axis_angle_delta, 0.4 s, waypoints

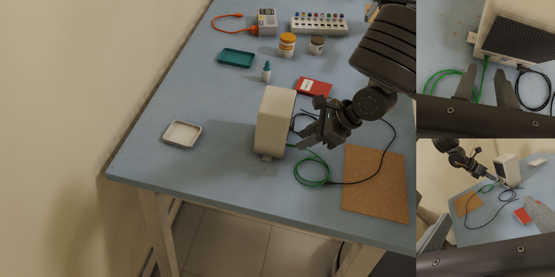R 386 -304 1025, 26 95 -19, 95 -28 -13, 110. L 522 117 886, 59 0 -81, 9 -99 7, 29. Base. Camera 497 786 1559, 27 -63 -73, -93 -38 -2

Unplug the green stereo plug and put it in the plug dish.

right position: 0.0 0.0 0.0
left position: 2.1 0.0 -2.8; rotation: -1.00 -0.03 -0.04 0.4; gripper: 1.9
base: 0.0 0.0 0.0
